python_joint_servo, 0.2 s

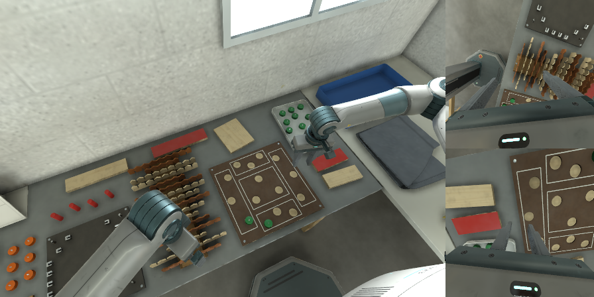R joints 88 37 -97 115 -95 83 -84, 533 -152 61, 0 1 -100, 31 95 0, 45. L joints 113 73 -97 135 105 -96 -3, 404 361 218, 0 0 -100, 90 43 0, 128. Torso joints 722. Base. Camera 245 292 880, 50 -19 -85, -41 -91 -3
right.servo_j([1.541, 0.654, -1.694, 2.012, -1.653, 1.448, -1.463])
right.gripper.move(0.045)
left.servo_j([1.976, 1.275, -1.699, 2.351, 1.833, -1.670, -0.048])
left.gripper.move(0.128)
torso.move(0.722)
base.move(0.000, 0.000, 0.000)

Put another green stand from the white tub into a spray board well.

right.servo_j([1.543, 0.755, -1.689, 1.903, -1.633, 1.443, -1.708])
